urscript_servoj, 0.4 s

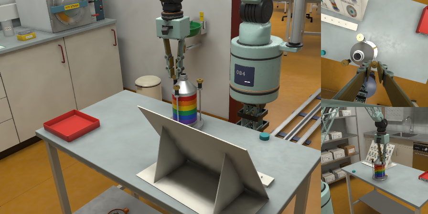R joints 2 30 113 0 36 -9, 714 -22 232, 0 0 -100, 12 -99 0, 24. Torso joints 156. Base. Camera 1793 890 756, -66 -62 -44, -66 75 -6
servoj([0.0324, 0.5312, 1.9738, 0.0028, 0.6346, -0.1575])
rq_move(220)
set_torso([0.156])
set_base([0.000, 0.000, 0.0000])

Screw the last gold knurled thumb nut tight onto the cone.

servoj([0.0322, 0.5337, 1.9717, 0.0001, 0.6340, 0.5143])
rq_move(232)
